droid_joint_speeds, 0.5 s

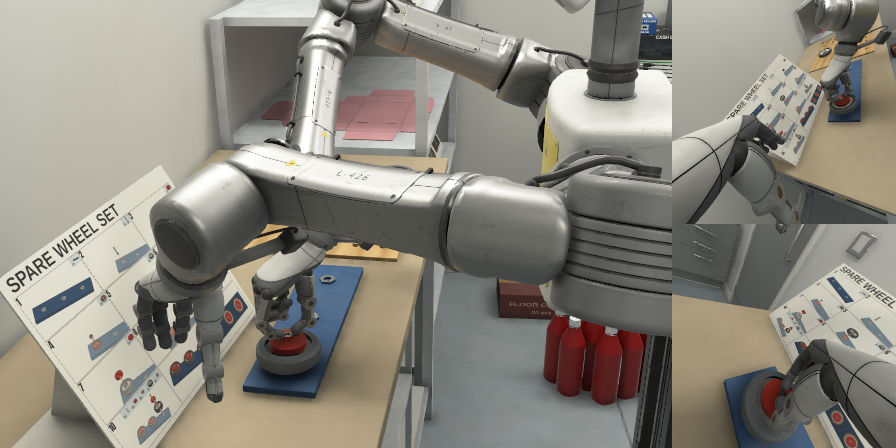R joints 113 24 -106 107 -119 43 -91, 494 125 66, 0 0 -100, 79 61 0, 2, tips 18 38 122, 19 65 124, 7 47 80, -11 43 71. L joints 57 111 -51 121 124 -51 -23, 501 443 231, 0 0 -100, -71 70 0, 104, tips 9 10 133, 25 -112 135, 6 -113 135, -11 -113 131. Torso joints 653. Base. Camera 190 1121 708, 20 -89 -41, -98 -20 -4

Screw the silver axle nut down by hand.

[0.02, -0.29, 0.11, -0.16, 0.26, 0.85, 0.98, 1.00, -0.001, 0.008, -0.003, 0.000, -0.008, -0.005, 0.000, 0.000, -0.006, 0.000, 0.000, -0.006, 0.00, 0.00, 0.00, 0.00, 0.00, 0.00, -0.01, 0.00, 0.000, 0.000, 0.000, 0.000, 0.000, 0.000, 0.000, 0.000, 0.000, 0.000, 0.000, 0.000, 0.000, 0.000, 0.000, 0.000]
